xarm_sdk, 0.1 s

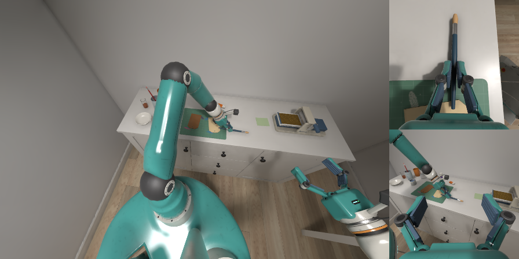R 452 -50 312, 39 91 -14, 92 -39 2, 96. L 541 277 25, 42 -46 -78, -74 -67 0, 10. Camera 103 56 691, 33 44 -84, 80 -60 0
right.set_servo_cartesian([451.8, -50.2, 312.0, 170.9, -81.9, 76.0])
right.set_gripper_position(850)
left.set_servo_cartesian([541.4, 277.2, 25.0, 179.9, -38.4, -47.9])
left.set_gripper_position(86)

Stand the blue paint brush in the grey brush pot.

right.set_servo_cartesian([451.5, -50.2, 312.1, 170.6, -81.9, 76.3])
left.set_servo_cartesian([536.7, 283.6, 52.7, 175.9, -38.0, -47.9])
left.set_gripper_position(0)
